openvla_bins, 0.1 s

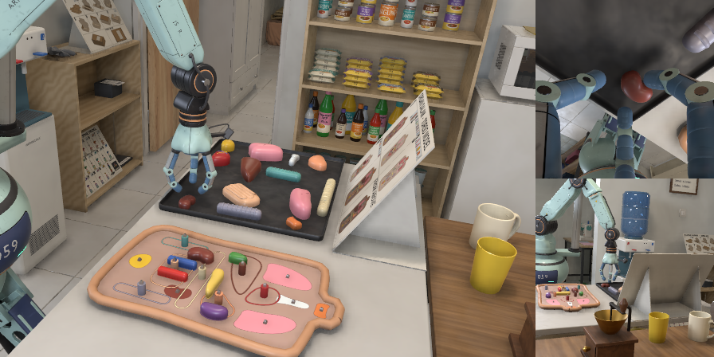R -178 12 1179, -9 90 43, 0 43 -90, 45, tips 0 -30 147, 26 15 147, -26 15 147. Base. Camera 582, 8 -90 -43

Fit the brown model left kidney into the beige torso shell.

125 126 124 128 128 128 81 128 128 128 128 128 128 128 128 128 128 128 128
